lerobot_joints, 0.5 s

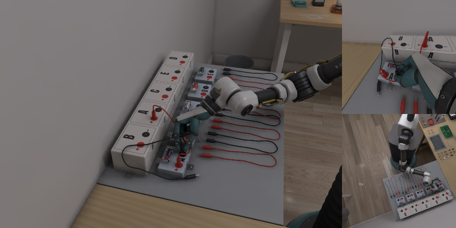R joints 13 38 96 27 -53 72, 574 -432 876, 51 45 -73, 64 -77 -4, 0, tips 17 38 124, 17 59 127, 5 45 117, -10 43 56, -22 42 51. Torso joints 314. Base. Camera 981 147 1576, -42 -66 -63, -84 54 -2
{"j1.pos": 13.0, "j2.pos": 37.6, "j3.pos": 96.0, "j4.pos": 27.1, "j5.pos": -52.8, "j6.pos": 72.4, "grip.pos": 0, "thumb_x.pos": 16.6, "thumb_y.pos": 37.7, "thumb_z.pos": 123.5, "index_x.pos": 17.4, "index_y.pos": 59.4, "index_z.pos": 126.9, "middle_x.pos": 4.6, "middle_y.pos": 45.1, "middle_z.pos": 117.2, "ring_x.pos": -10.5, "ring_y.pos": 43.2, "ring_z.pos": 56.1, "little_x.pos": -21.9, "little_y.pos": 41.6, "little_z.pos": 50.6, "t1.pos": 314.2, "forward.pos": 0.0, "left.pos": 0.0, "turn_left.pos": 0.0}

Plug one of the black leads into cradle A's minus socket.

{"j1.pos": 13.2, "j2.pos": 33.1, "j3.pos": 97.1, "j4.pos": 14.9, "j5.pos": -56.2, "j6.pos": 81.9, "grip.pos": 0, "thumb_x.pos": 16.2, "thumb_y.pos": 54.2, "thumb_z.pos": 116.9, "index_x.pos": 18.7, "index_y.pos": 41.7, "index_z.pos": 120.7, "middle_x.pos": 4.6, "middle_y.pos": 45.9, "middle_z.pos": 117.7, "ring_x.pos": -10.7, "ring_y.pos": 43.4, "ring_z.pos": 56.0, "little_x.pos": -21.2, "little_y.pos": 40.8, "little_z.pos": 51.2, "t1.pos": 314.1, "forward.pos": 0.0, "left.pos": 0.1, "turn_left.pos": 0.0}
